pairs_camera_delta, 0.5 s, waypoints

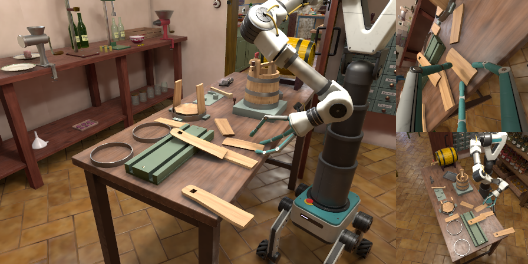R 217 39 1014, -72 40 57, 56 82 13, 58, tips 0 -35 199, 31 18 200, -31 18 200. Base. Camera 517, 0 -89 -45

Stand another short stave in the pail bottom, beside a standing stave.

position x=+3 y=+6 z=+1 rotation rx=-0.1 ry=+0.0 rz=-0.1 grip=-27 thumb thumb_x=+0 thumb_y=+11 thumb_z=-2 index index_x=-14 index_y=-8 index_z=-4 middle middle_x=+14 middle_y=-8 middle_z=-4 | base forward=+0 left=+0 turn_left=+0.0
